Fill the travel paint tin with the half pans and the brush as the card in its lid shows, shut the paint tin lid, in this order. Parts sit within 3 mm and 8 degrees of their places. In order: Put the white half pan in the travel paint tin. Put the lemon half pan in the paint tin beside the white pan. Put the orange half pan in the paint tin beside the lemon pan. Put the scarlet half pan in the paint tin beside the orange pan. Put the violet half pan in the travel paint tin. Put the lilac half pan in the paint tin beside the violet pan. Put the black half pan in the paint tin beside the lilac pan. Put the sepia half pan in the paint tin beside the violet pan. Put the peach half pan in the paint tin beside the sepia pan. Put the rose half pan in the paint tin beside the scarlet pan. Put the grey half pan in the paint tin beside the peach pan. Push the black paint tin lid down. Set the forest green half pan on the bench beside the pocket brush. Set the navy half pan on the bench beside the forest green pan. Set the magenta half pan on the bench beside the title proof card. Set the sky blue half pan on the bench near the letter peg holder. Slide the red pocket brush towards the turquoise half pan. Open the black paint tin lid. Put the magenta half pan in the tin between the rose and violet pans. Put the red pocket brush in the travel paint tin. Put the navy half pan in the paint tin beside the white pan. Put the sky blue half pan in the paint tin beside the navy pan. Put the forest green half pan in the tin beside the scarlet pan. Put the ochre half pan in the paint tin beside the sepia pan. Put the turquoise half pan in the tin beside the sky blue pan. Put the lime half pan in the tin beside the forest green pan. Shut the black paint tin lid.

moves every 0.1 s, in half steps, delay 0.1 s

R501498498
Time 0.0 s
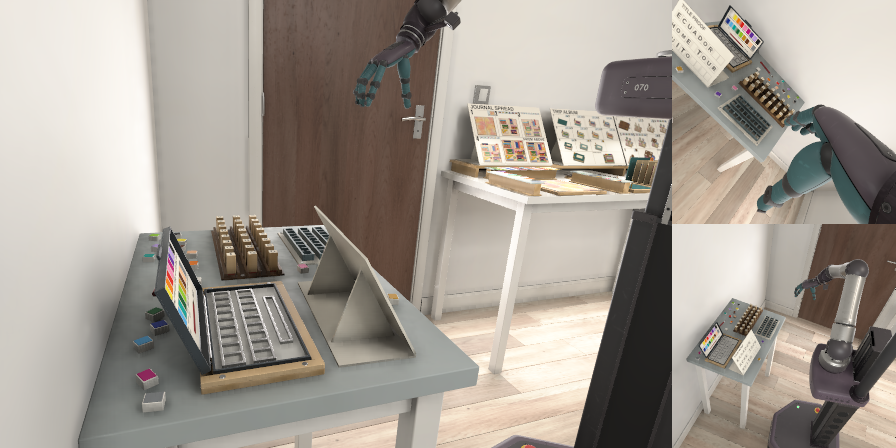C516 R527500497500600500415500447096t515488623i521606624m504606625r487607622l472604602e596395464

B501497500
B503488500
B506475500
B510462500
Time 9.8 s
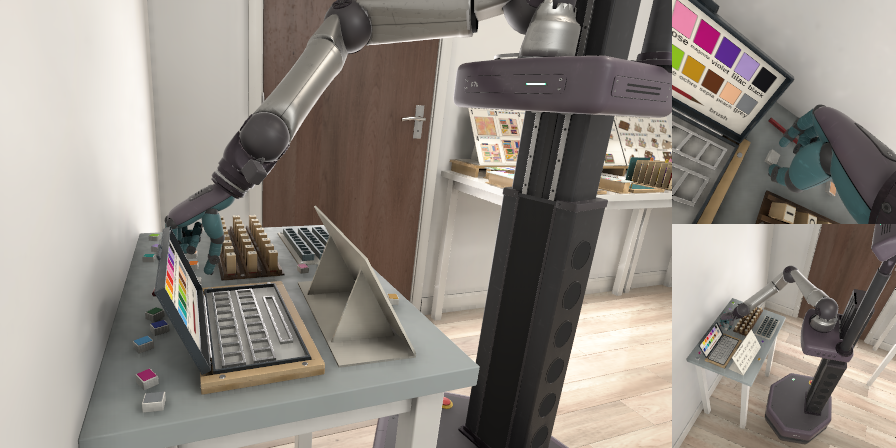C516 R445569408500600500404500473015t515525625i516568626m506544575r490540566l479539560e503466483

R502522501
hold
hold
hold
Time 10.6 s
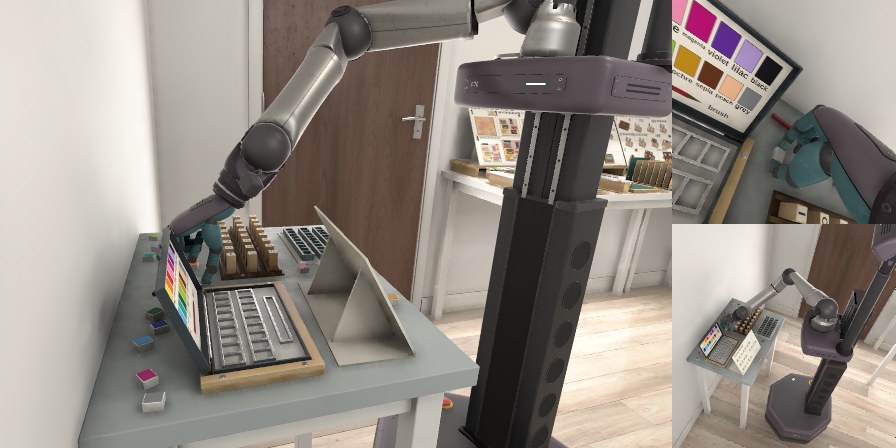C516 R445572408500600500403500477007t515531625i516563626m506544575r490540566l479539560e503468482

Rt500503499i500496499m500500499
Rm500500498r500500499l500500499
Rr500500498l500500498
Rm500500498
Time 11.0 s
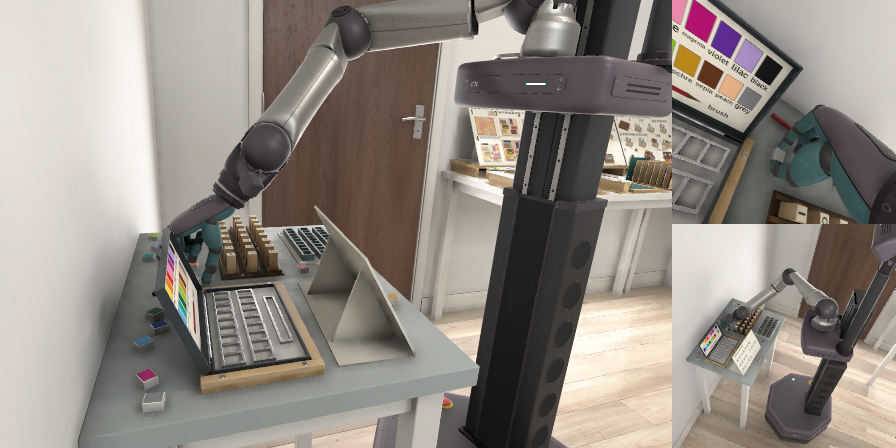C516 R445572408500600500403500477007t515531625i515562626m506544573r490540565l479539559e503468482

Rm500500498
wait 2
R503488499
R506476496
R530462488497500501500e502480514
R561456474495498502500e507486523
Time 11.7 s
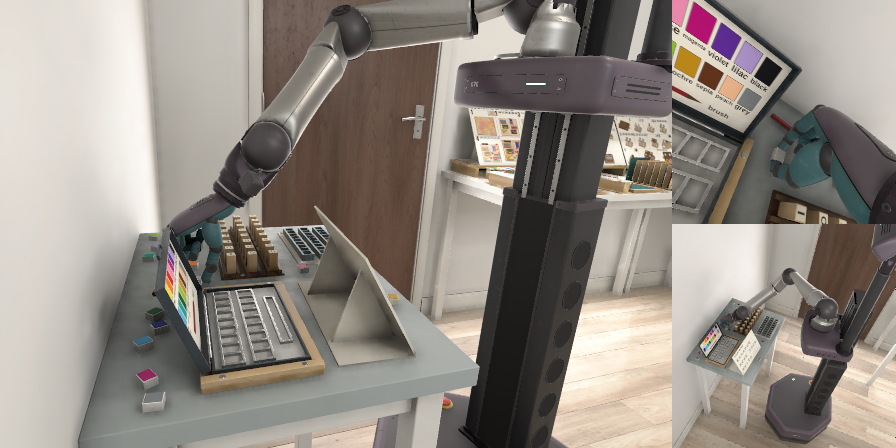C516 R445571408500600500403500477007t515531625i515562626m506544572r490540564l479539558e503468482

R588458451492496503500e508502520
R596462428492494503500e502510501
R590472404492494503500e493524472
R580484383492494503500e486534447
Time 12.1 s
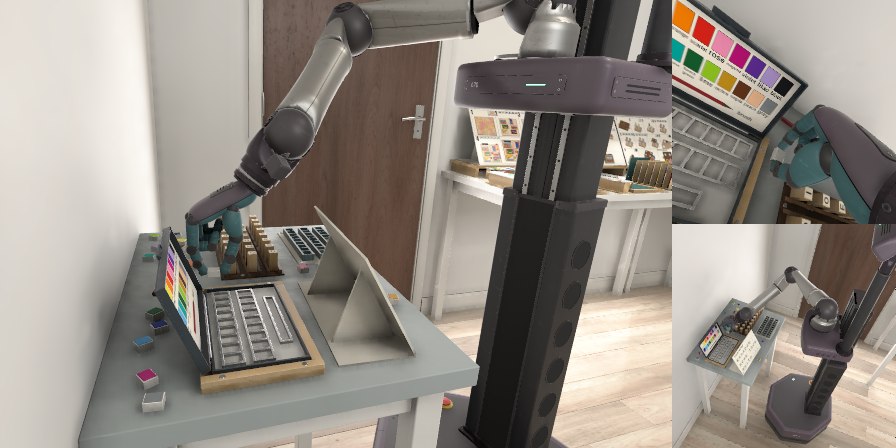C516 R458564400499600496403498475007t515531625i515562626m506544572r490540564l479539558e503467484

R567494370492492503500e481538424
R553502361489492504500e480542406
R546508358490492502500e483542397
R538514356490492502500e488544390
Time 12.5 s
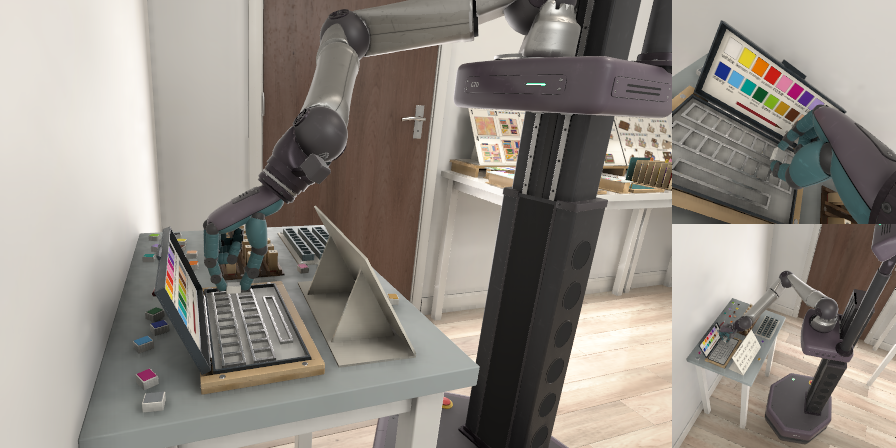C516 R467563382497600492404495472007t515531625i515562626m506544572r490540564l479539558e501472475

R535518362492492503500e494542388
R529522374492494503500e500540394
R520516412495496502500e503530424
R513510451
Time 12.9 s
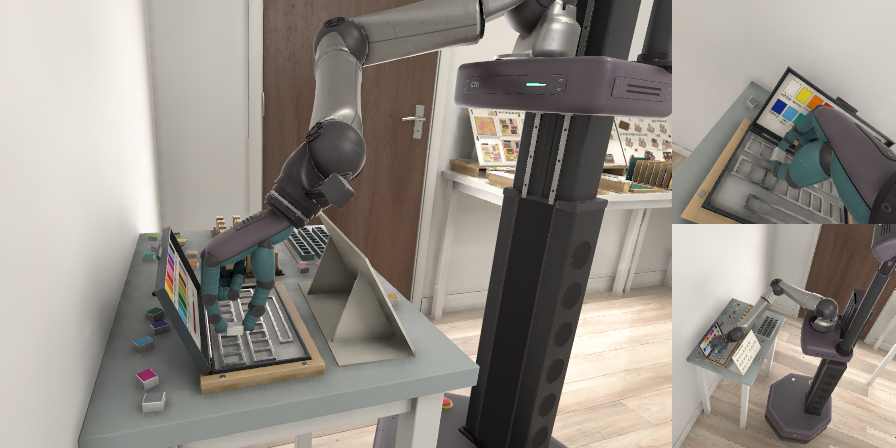C516 R473566357497599487406493468007t515531625i515562626m506544572r490540564l479539558e500480454

hold
hold
R502498501
hold
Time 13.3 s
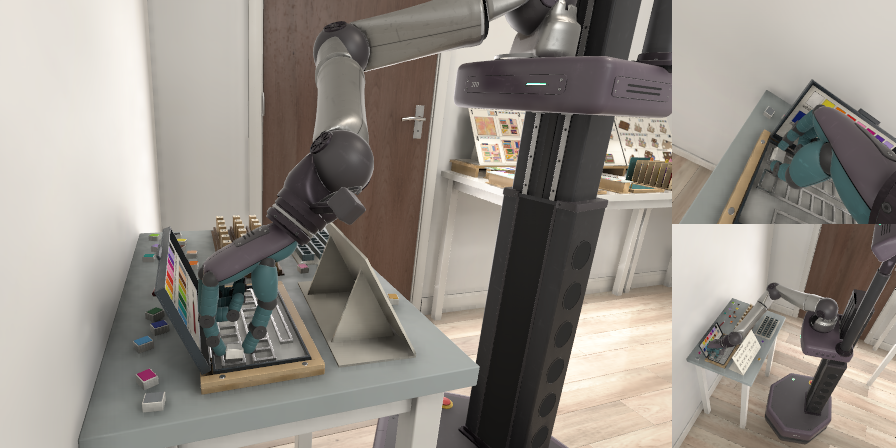C516 R474567353497599486406492467007t515531625i515562626m506544572r490540564l479539558e500481452

hold
hold
R501498503
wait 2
R499502502500502500500
R499506502
R501508503503502499500
R502506505507502499500t500502499i500498499r500500499
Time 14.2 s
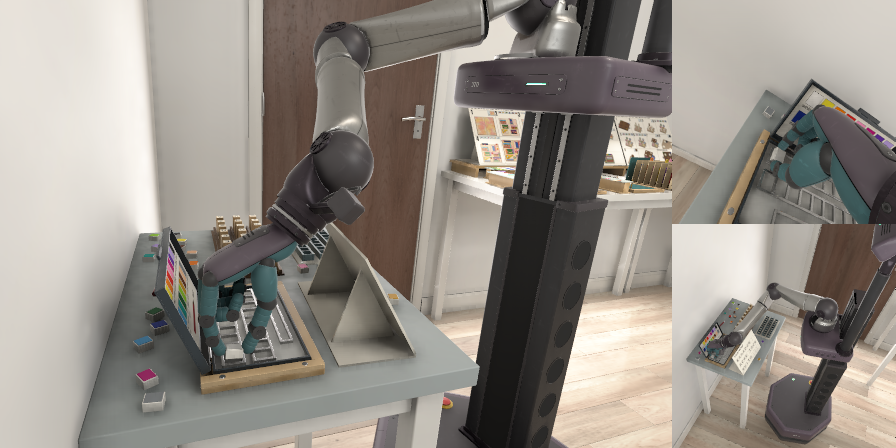C516 R473568353496599487406492468007t515531625i515562626m506544572r490540564l479539558e500481452

R501504503517500497500t500501500i500499500r500500499
R501502498525500494500t500499500i500501500r500500501
R500500496523500493500t500497500i500503500r500500501
Rt500495500i500504500
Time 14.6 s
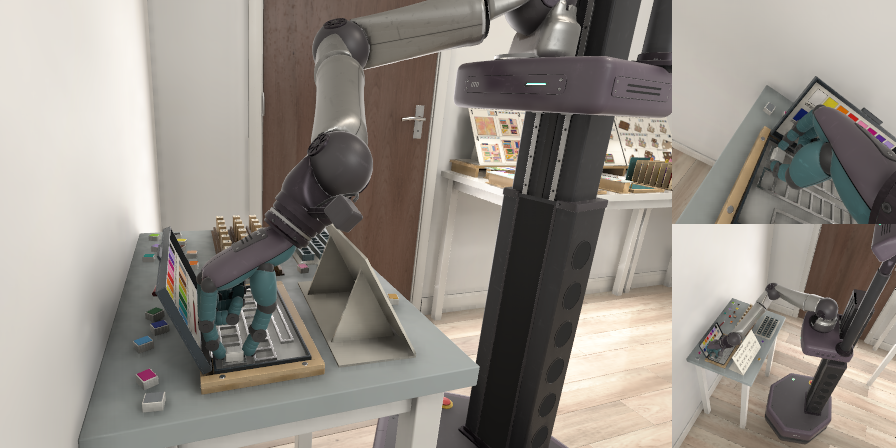C516 R473569354498600495405497468007t515531625i515563626m506544572r490540564l479539558e499478447

R501498498t500496500
R502498501503500499500t500494500i499506500
R502496501i499506500m500500501r500500501l500500501
R502492501i499506500m500500502
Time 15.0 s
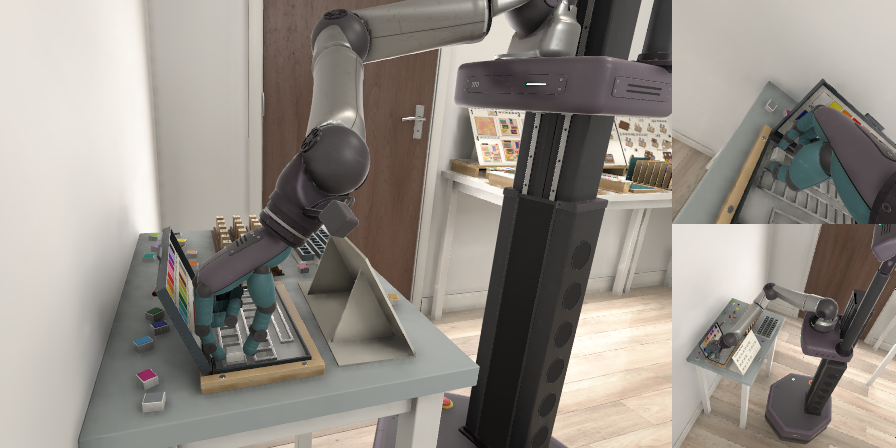C516 R473568354500600500405500468010t515529624i516564625m506544572r490540564l479539558e499477445

Ri499505501r500500501l500500501
Rt500501500m500500502r500500501l500500501
hold
R501498503
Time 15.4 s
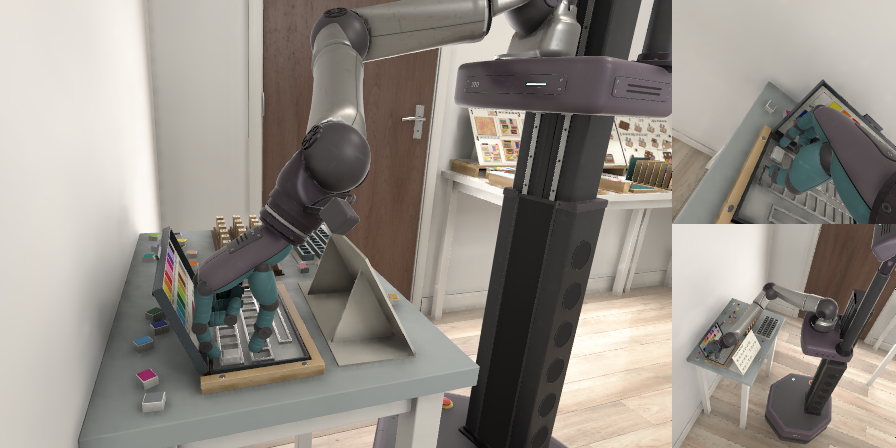C516 R473568353500600500405500468016t515525624i515570626m506544574r490540566l478539559e499477445

Ri500498499
hold
R501496503
R502488501i500499500
R502478505t500499500i500500501
R500470529500502500500e495488529
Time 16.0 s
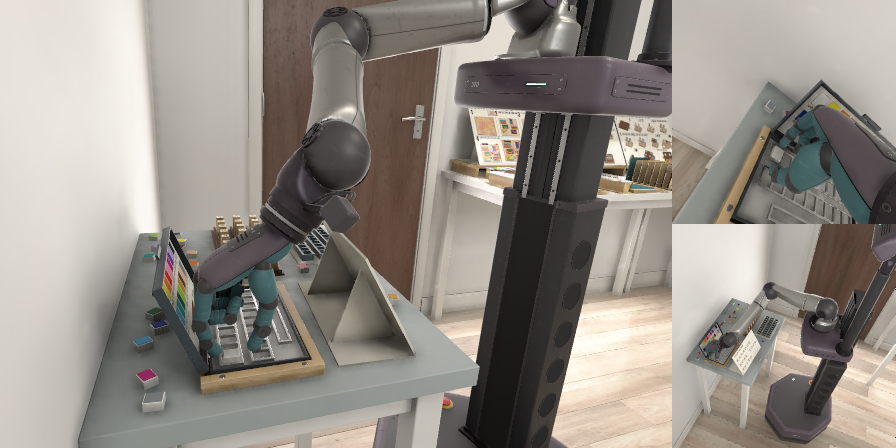C516 R474567354500600500405500468015t515526624i515568625m506544574r490540566l478539559e499476445

R497466558500504500500e494482555
R486470589500506500500i500500499e495478584
R478474607500506500500e498474597
R465480619500508500500e504474604
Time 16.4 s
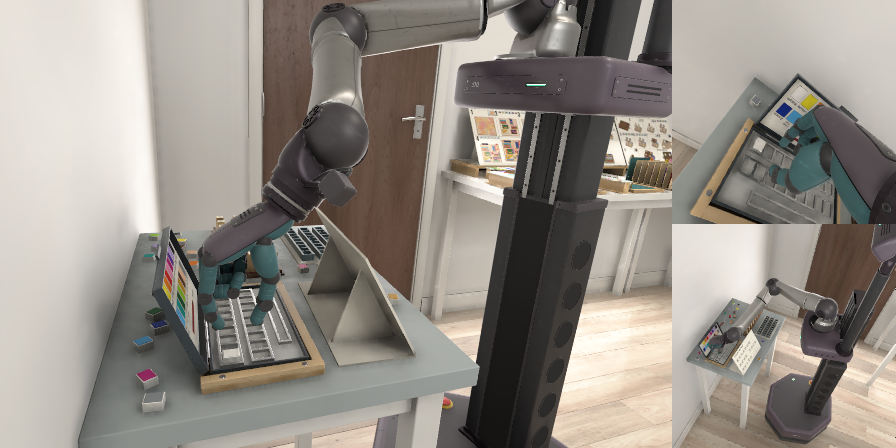C516 R472562362500600500405500470016t515525624i515568625m506544574r490540566l478539559e498474452

R459484627500508500500e509470606
R453486631500508500500e515472607
R448488632500510500500e521472605
R443492633500510500500e525474601
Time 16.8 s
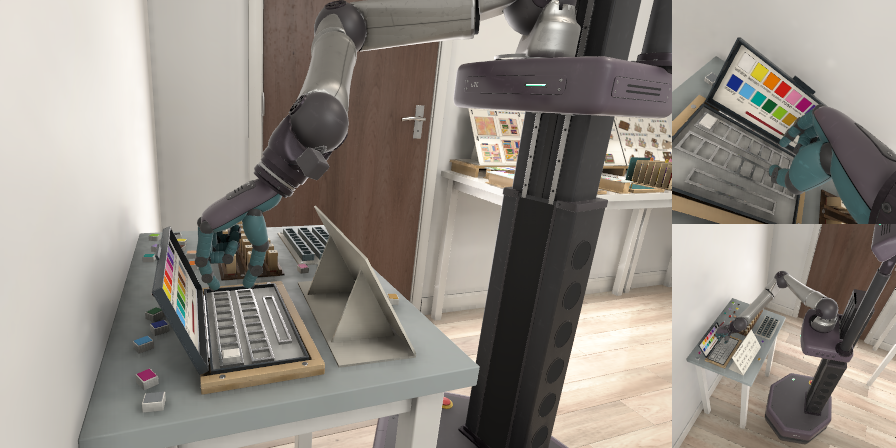C516 R466560382500600500404500474016t515525624i515568625m506544574r490540566l478539559e499469469

R436494634500510500500e529476593
R431500631500510500500e529478583
R425504630500510500500e529478574
R422508627500508500500e525480559
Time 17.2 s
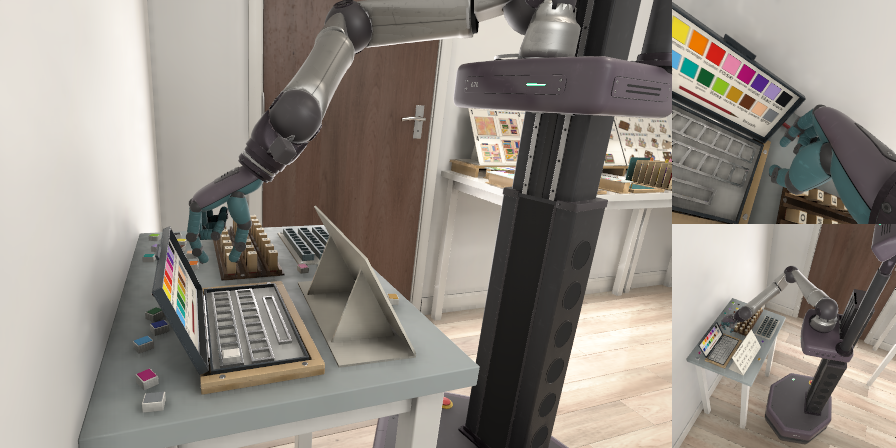C516 R454559405500600500402500480016t515525624i515568625m506544574r490540566l478539559e504464487

R420510626500508500500e524484551
R423514625500508500500e524488547
R423516625500510500500e521492539
R423520623500510500500e518496531
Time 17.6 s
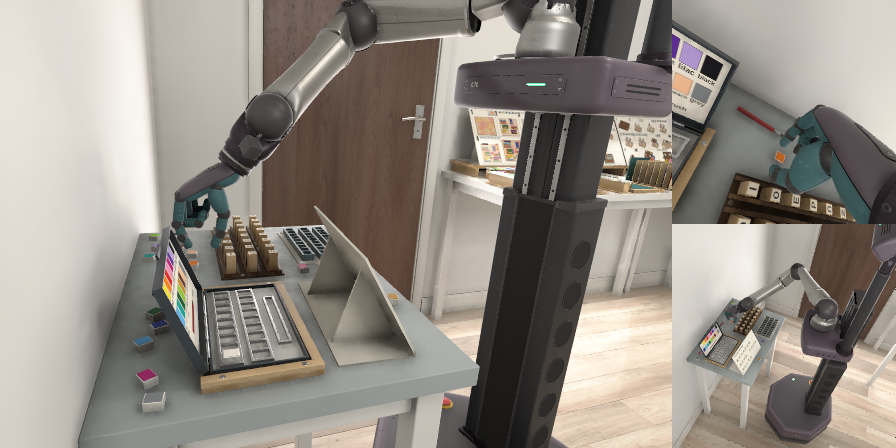C516 R443561422500600500401500484016t515525624i515568625m506544574r490540566l478539559e507462493

R425522619500510500500e511500519
R430522615501508503500e507502512
R435522609501508503500e505500507
R442518599501508503500e500502500
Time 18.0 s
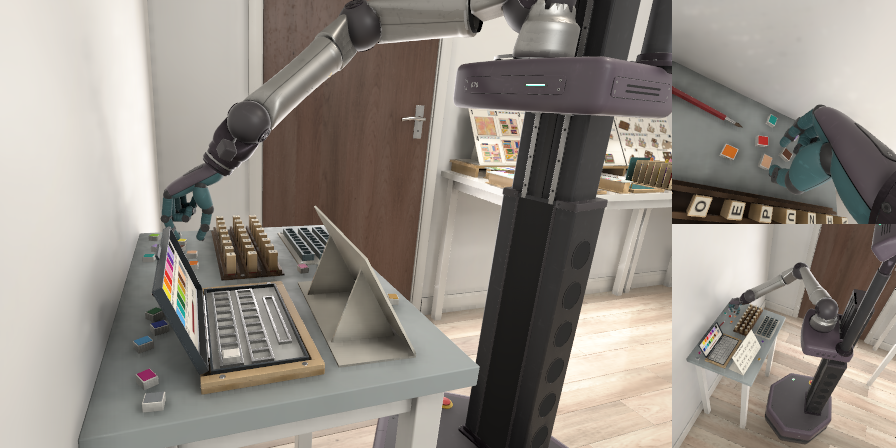C516 R430566443500600500401500489016t515525624i515568625m506544574r490540566l478539559e510462498

R449514584e497508496
R466510557500504500500
hold
R495500511
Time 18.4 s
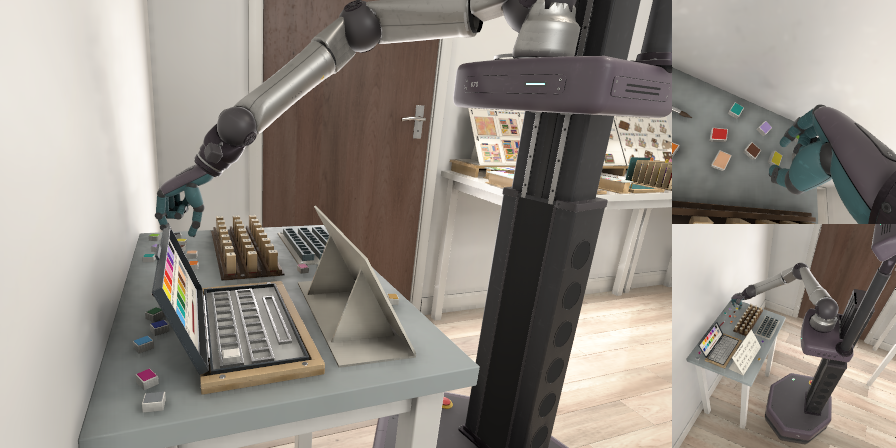C516 R423568454500600500400500492016t515525624i515568625m506544574r490540566l478539559e510462497

hold
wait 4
R504498497
hold
hold
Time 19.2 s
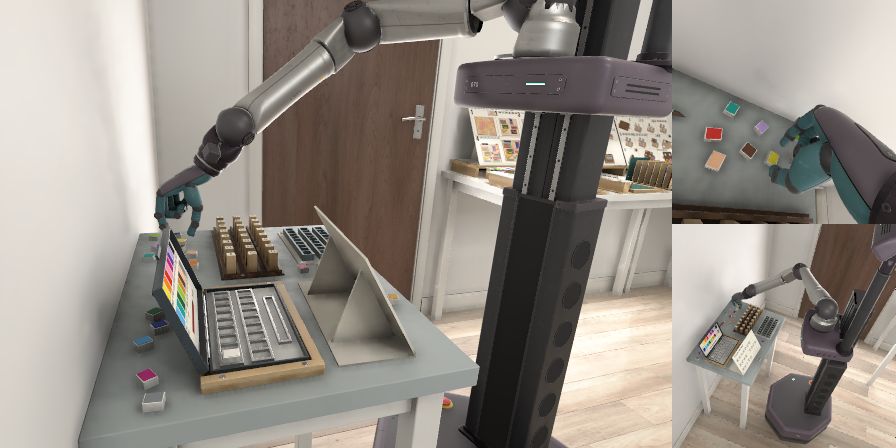C516 R423568454500600500400500492016t515525624i515568625m506544574r490540566l478539559e510462497

R504498497
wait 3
R504506502
R505516503
R505522503
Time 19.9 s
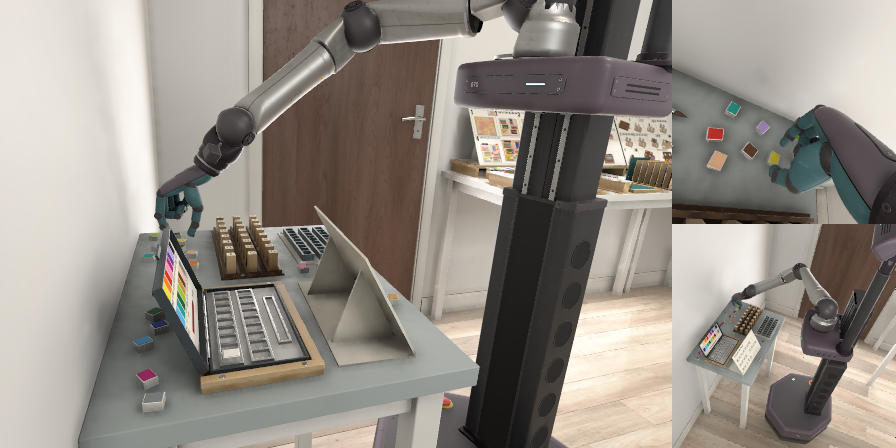C516 R423568454500600500400500492016t515525624i515568625m506544574r490540566l478539559e510463497

R504520502
R502514501
hold
hold
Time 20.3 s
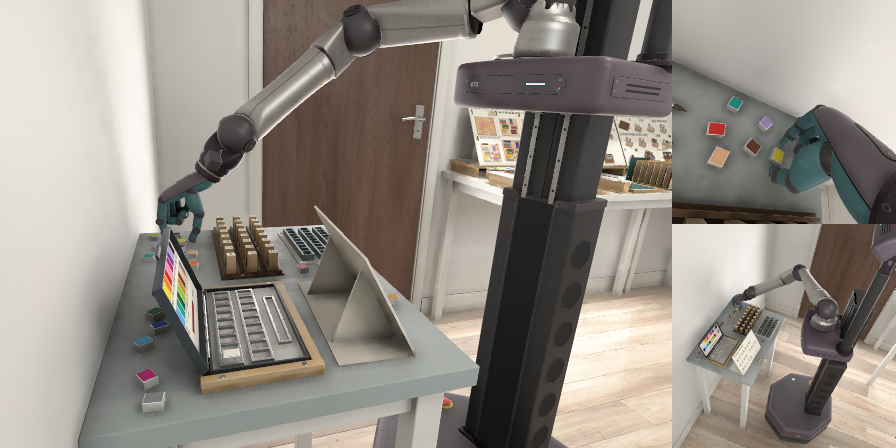C516 R423572455500600500400500492016t515525624i515568625m506544574r490540566l478539559e509465497

Rt500504500i500497500
hold
R503500499t500504500i500497500
Rt500504500i500497500
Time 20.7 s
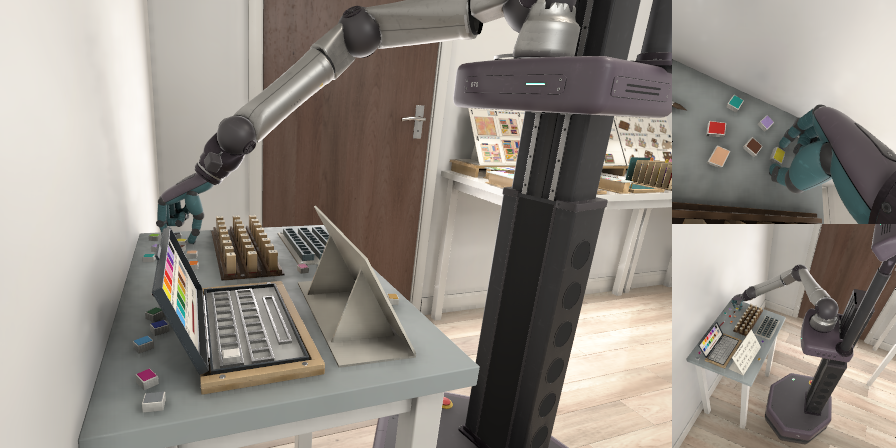C516 R423572455500600500400500492012t515528624i515566625m506544574r490540566l478539559e509465496

Ri500497500
Rt500503500i500497500
Rt500503500i500496500
Rt500504500
Rt500501500i500499500m500500499r500500499
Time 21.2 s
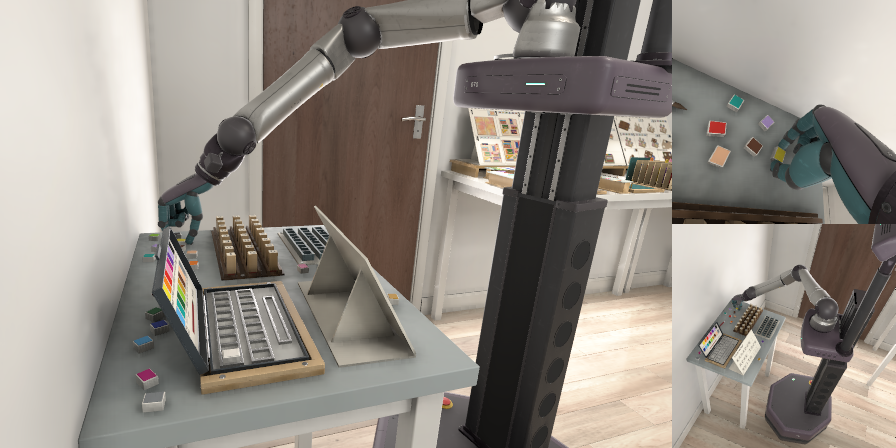C516 R423572454500600500400500492007t515532625i515563626m506544574r490540566l478539559e509465496

R503498499m500500498l501500499
Rr500500498
Rt500503499i500497499m500500498l500500498
hold
Rl500500499
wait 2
R503486499r500501499
R504474495
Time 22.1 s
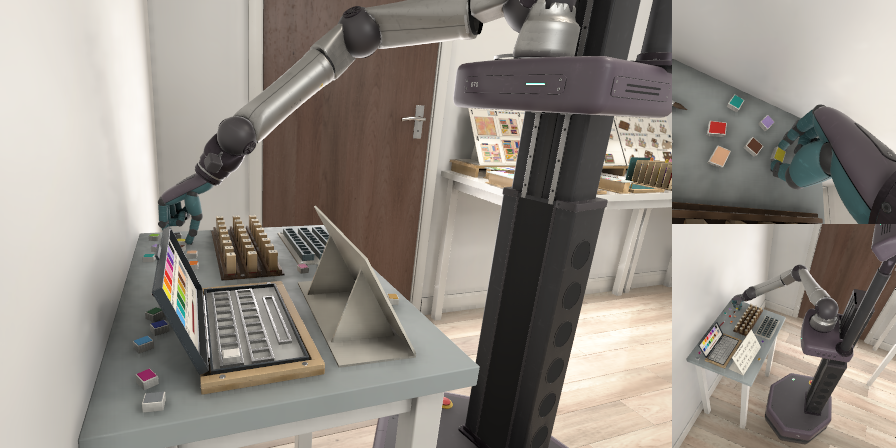C516 R423572454500600500400500492007t515532624i515563625m506544572r490540564l479539557e509465496

R518462476499500502500e507480514
R535460450497496501500e507480514
R554462419496494503500e508490515
R565466400496492503500e506496510
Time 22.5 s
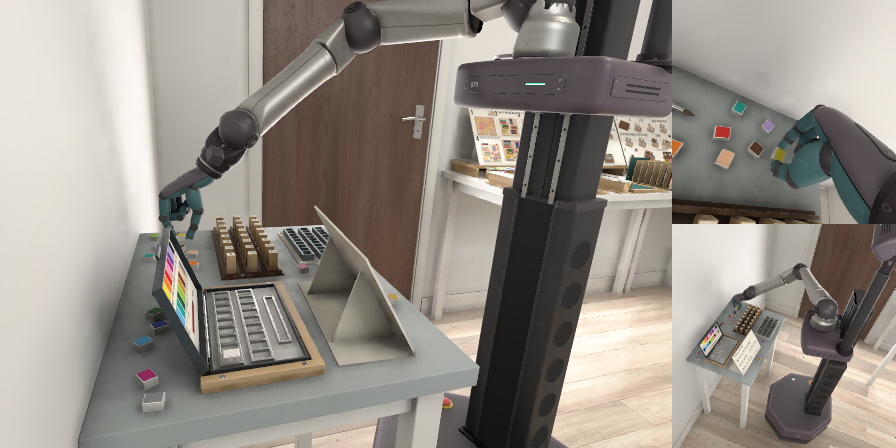C516 R426567450500600499400500491007t515532624i515563625m506544572r490541563l479539557e510462499

R575472385496492503500e500504500
R578476378495490502500e498514495
R580480374495490502500e493522486
R583484373495490502500e490522480
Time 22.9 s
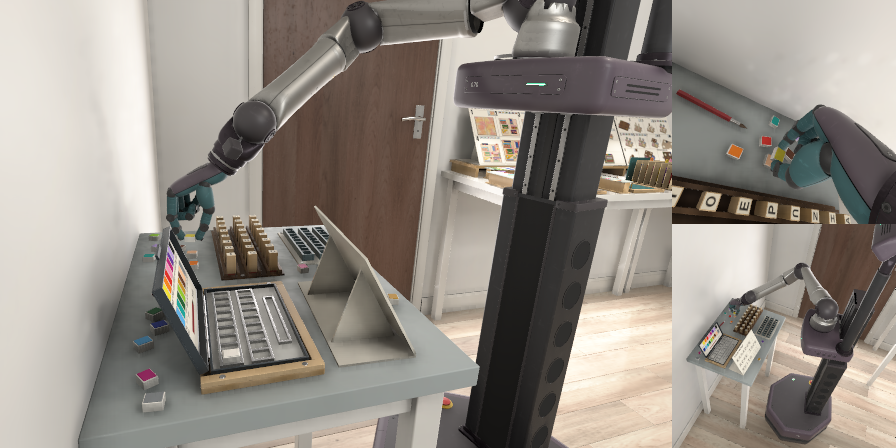C516 R437563432499600497401498486007t515532624i515563625m506544572r490541563l479539557e511464499

R583488373495490502500e485524471
R584490371495488502500e482530463
R579494372494488504500e480538453
R578496369494488504500e478538445
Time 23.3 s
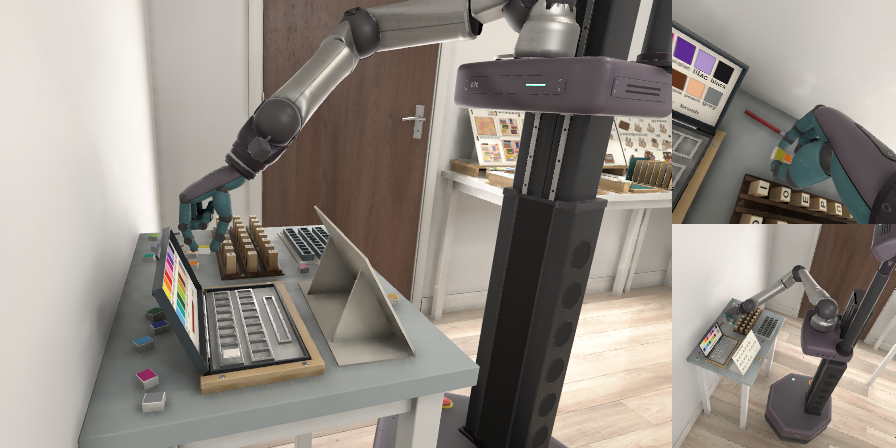C516 R449561412498600495402497481007t515532624i515563625m506544572r490541563l479539557e508468493

R576502368495488502500e477544436
R572506368495488502500
R568510366495490502500
R562514366493490501500e478544407
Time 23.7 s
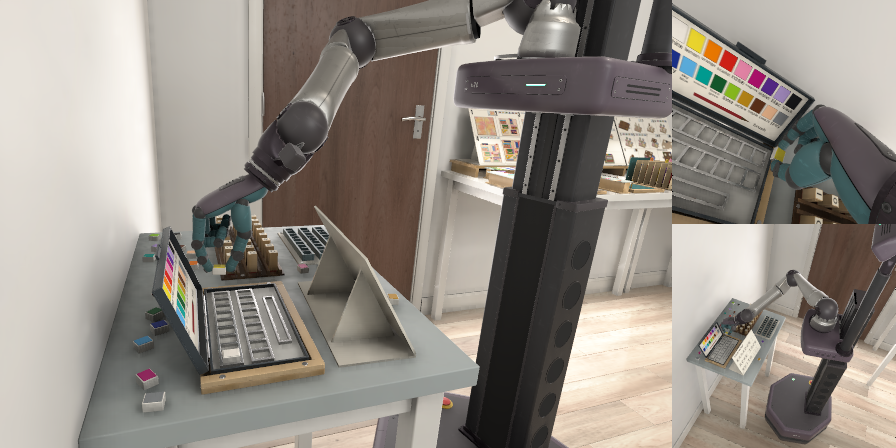C516 R461562391497600491403495474007t515532624i515563625m506544572r490541563l479539557e504474482

R556518365495490502500e481544400
R550522368495490502500e487544398
R536520378495490502500e490538400
R527520393e495532409
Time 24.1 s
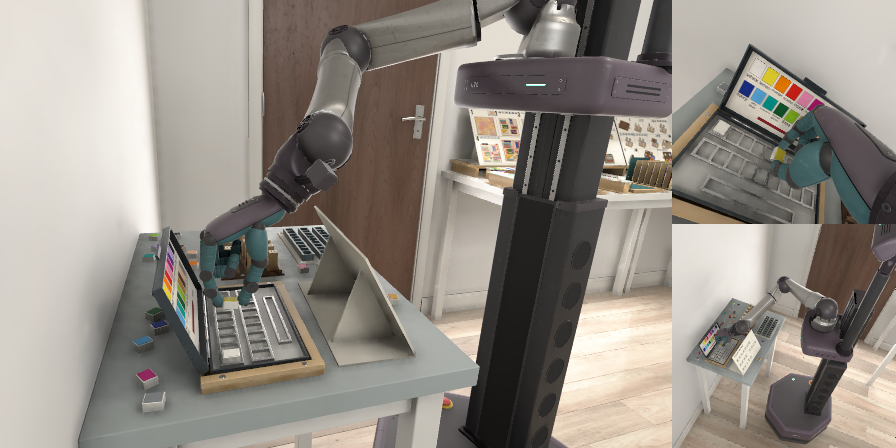C516 R468564372497599489405493470007t515532624i515563625m506544572r490541563l479539557e502480471

R517514426
R510506460497498501500
R504502487
hold
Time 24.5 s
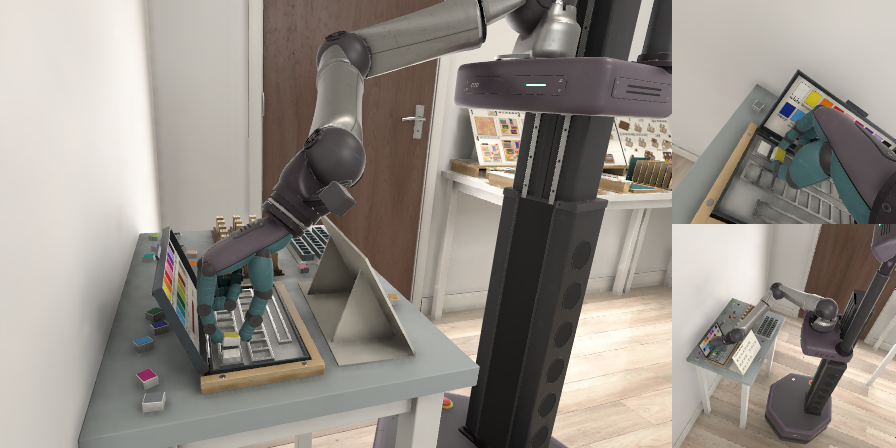C516 R472567358497599487406493467007t515532624i515563625m506544572r490541563l479539557e501484459

hold
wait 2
R498500504
hold
hold
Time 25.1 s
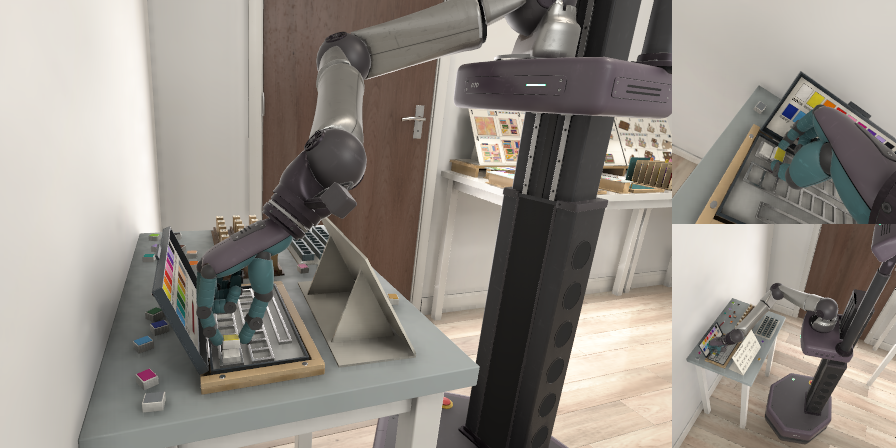C516 R471567358497599486406492467007t515532624i515563625m506544572r490541563l479539557e501484459

hold
R501498503
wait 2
R501498498
R501500494499502502500
R501504494
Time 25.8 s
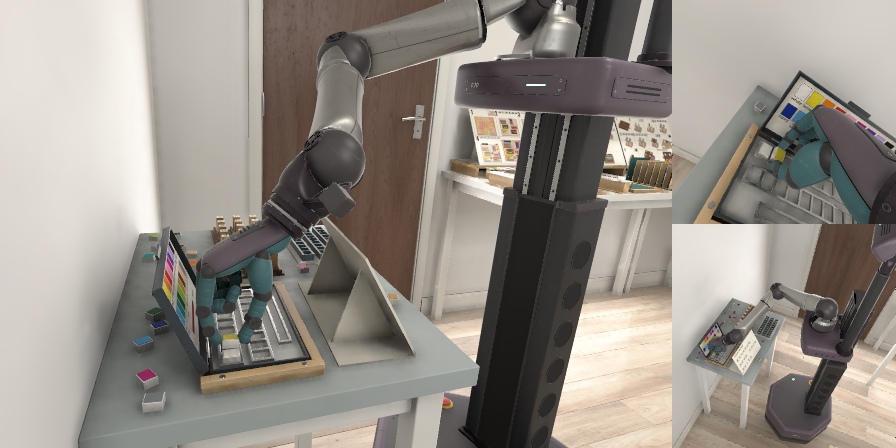C516 R471567358496599486406492467007t515532624i515563625m506544572r490541563l479539557e501484458

R502508496
R504508502503502499500
R505504504508502497500t500502500i500498500
R504502502518500495500t500501500i500499500
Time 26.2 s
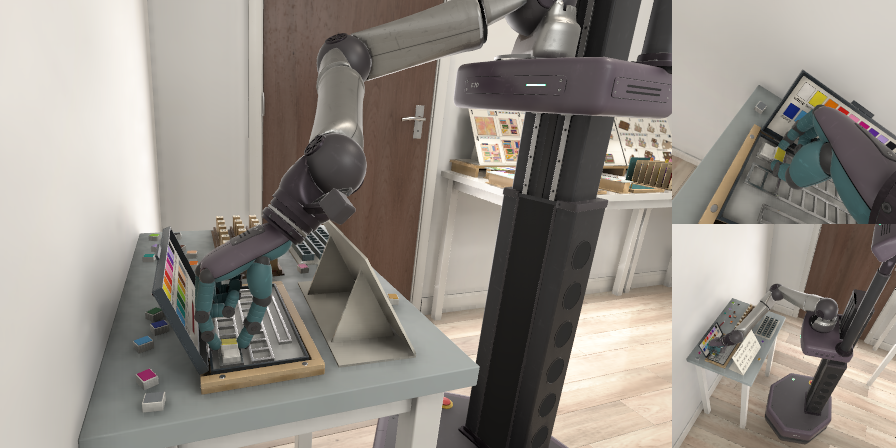C516 R471568358496599487406492468007t515532624i515563625m506544572r490541563l479539557e501485458

R501502498525500494500t500499500i500501500
R500500496522500495500t500497500i500503500
R502500496515500496500
Ri500502500
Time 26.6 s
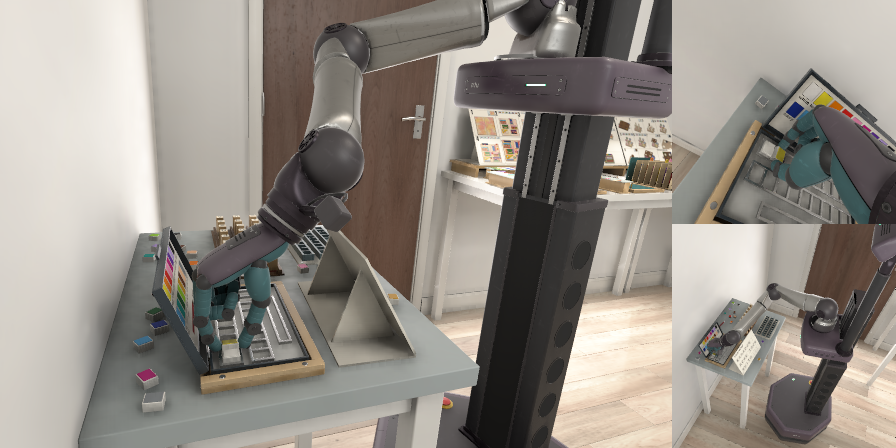C516 R471569358499600498405498468007t515531624i515564625m506544572r490541563l479539557e500481452

R502498501t500496500i500504500
R502496501t500495500
R502494501t500494500i499505500
Rt500494501
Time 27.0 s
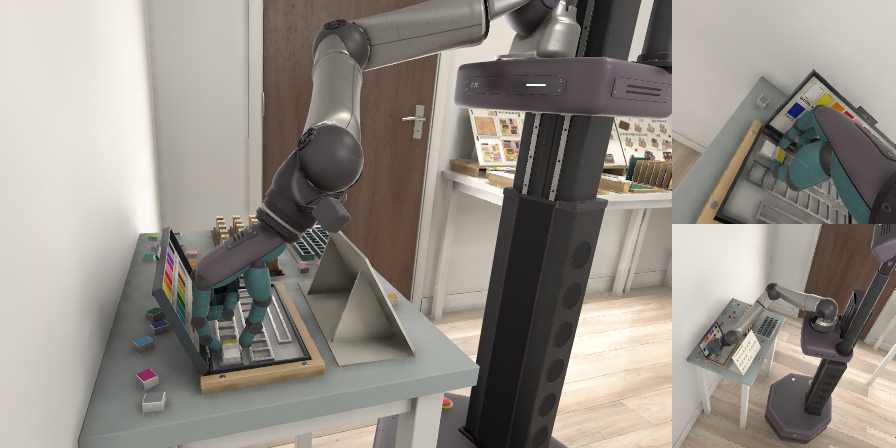C516 R472568358500600500405500468011t515529624i516566625m506544572r490541563l479539557e500480450

R502494501
Rt500500501i499503500
Rt500502500
Rt500502500i500500501m500500501r500500501
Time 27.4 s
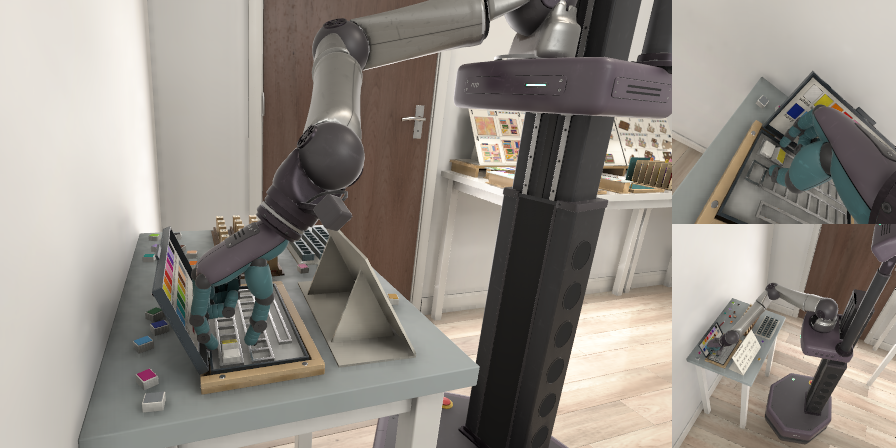C516 R472568357499600500405499468016t515526625i515570625m506544572r490541563l479539557e499480450

Ri500498501r500500502l500500501
Rm500500502l500500502
R501488503e501502503
R501480503i500497499
R498480504r500499501
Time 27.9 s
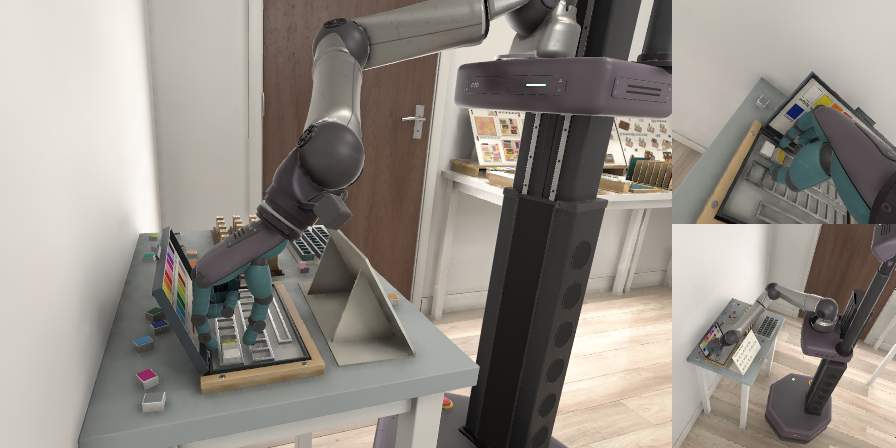C516 R472567358499600500405499468014t515527625i515568626m506544573r490541565l478539559e499480451

R496488505i500499500
R496502505501500498500m500500501
R498512504
R501516503
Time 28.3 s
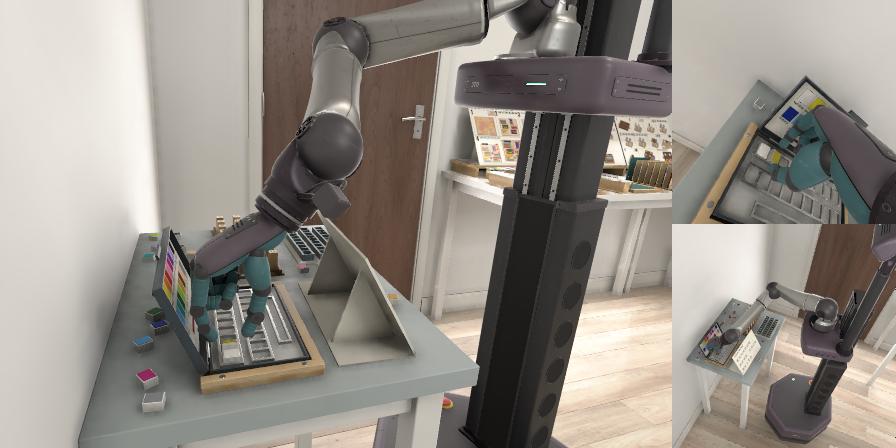C516 R471566358500600500405500468014t515527625i515567626m507544574r490540566l478539559e499479451

R502514501
R502508501
R502504501
hold
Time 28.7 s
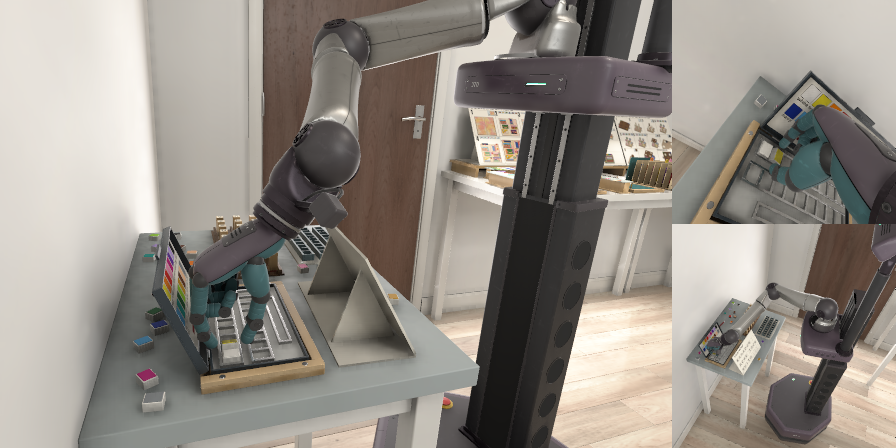C516 R471568358500600500405500468013t515527625i515567626m507544574r490540566l478539559e500480451

Rt500506500i501493500
hold
Rt500506500i501493500
Rt500502499i500496499
Rt501506498i501493497m500500498r500501498l500500499
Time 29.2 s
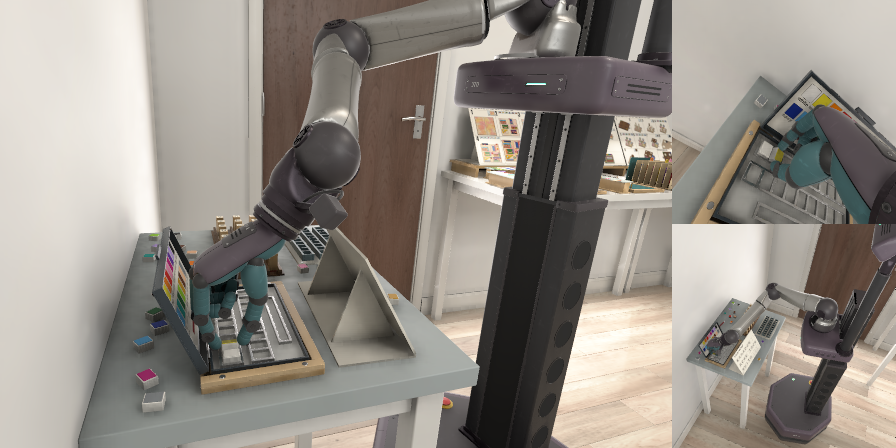C516 R471568358500600500405500468007t515531625i516562626m507544574r490540566l478539559e500480451

Rt501507498i501492497m500500497r500500497l501500497
R502500501t501509498i501492498
Rm500500497r500500497
Rm500500497r500500497l500500498
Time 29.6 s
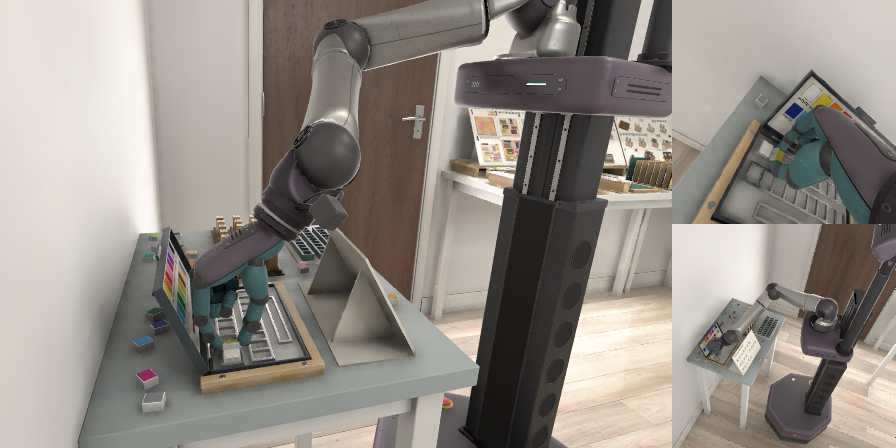C516 R471568358500600500405500468006t515531624i515561626m507544572r490540563l479539557e500480451

Rt501508498m500500497l500500498
Rm500500497r500500497l500500498
Rm500500497l500501498
hold
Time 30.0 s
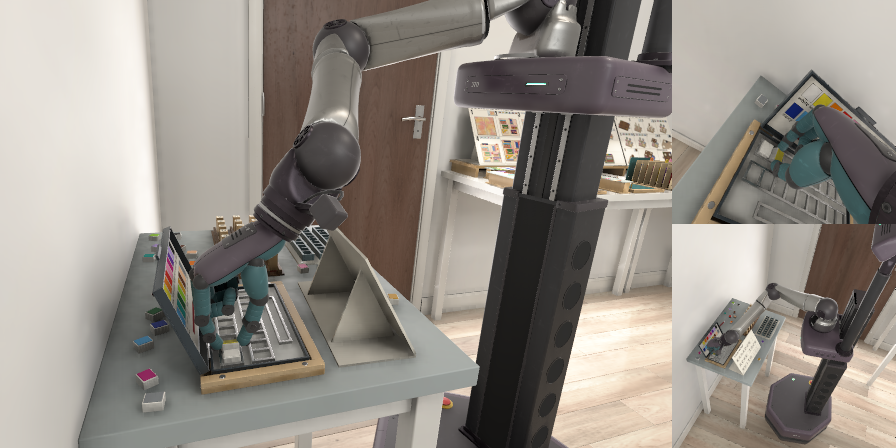C516 R471568358500600500405500468006t515531624i515561626m507544567r491540559l479540554e500480450

R501500503m500500497r499501498l500501498
hold
R500500504
Rr500502499l500501500
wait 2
